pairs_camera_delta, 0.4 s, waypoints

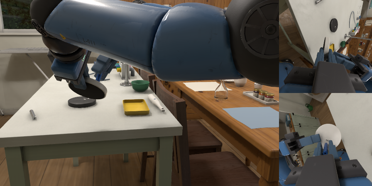R -104 -55 629, -46 80 -38, 6 45 89, 23. L -141 -31 587, -3 43 90, 22 -88 42, 15. Camera 266, 0 -97 -26

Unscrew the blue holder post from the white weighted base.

R: position x=+2 y=+2 z=+1 rotation rx=-11.3 ry=+45.1 rz=-22.0 | L: position x=+0 y=-3 z=-2 rotation rx=+0.9 ry=+0.3 rz=-0.2 grip=-15
